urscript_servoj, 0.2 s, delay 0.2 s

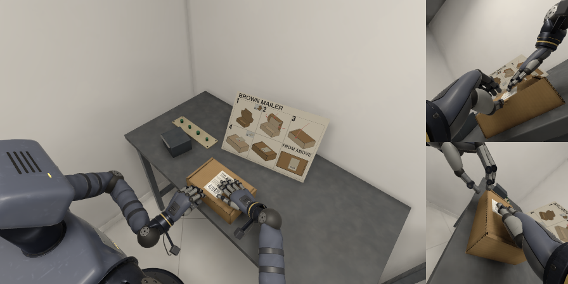R joints 27 50 -28 104 95 -58 -48, 509 -179 39, 15 31 -94, 33 88 35, 24, tips 56 104 74, 25 138 103, 4 148 107, -17 142 101, -40 123 85. L joints 43 12 -97 119 -55 -96 83, 434 -78 98, 84 -15 -52, -52 7 -85, 14, tips 15 -32 124, 21 -62 125, 4 -62 125, -12 -62 121, -28 -64 110. Torso joints 673. Base. Camera 98 -386 865, 57 41 -71, 58 -82 -1
servoj([0.4642, 0.8732, -0.4959, 1.8080, 1.6553, -1.0051, -0.8463]) # right
rq_move(191) # right
set_thumb([0.056, 0.104, 0.074]) # right
set_index([0.025, 0.138, 0.103]) # right
set_middle([0.004, 0.148, 0.107]) # right
set_ring([-0.017, 0.142, 0.101]) # right
set_little([-0.040, 0.123, 0.085]) # right
servoj([0.7559, 0.2089, -1.6950, 2.0696, -0.9515, -1.6736, 1.4435]) # left
rq_move(216) # left
set_thumb([0.015, -0.032, 0.124]) # left
set_index([0.021, -0.062, 0.125]) # left
set_middle([0.004, -0.062, 0.125]) # left
set_ring([-0.012, -0.062, 0.121]) # left
set_little([-0.028, -0.064, 0.110]) # left
set_torso([0.673])
set_base([0.000, 0.000, 0.0000])

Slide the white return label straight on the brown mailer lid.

servoj([0.3593, 0.9305, -0.4756, 1.9207, 1.6376, -0.9410, -0.8145]) # right
rq_move(182) # right
set_index([0.027, 0.143, 0.098]) # right
set_middle([0.004, 0.151, 0.104]) # right
set_ring([-0.018, 0.144, 0.098]) # right
set_little([-0.040, 0.122, 0.086]) # right
servoj([0.7082, 0.2100, -1.7314, 1.9526, -0.9616, -1.6320, 1.5524]) # left
set_thumb([0.014, -0.032, 0.124]) # left
set_ring([-0.012, -0.062, 0.122]) # left
set_base([0.000, 0.000, 0.0005])
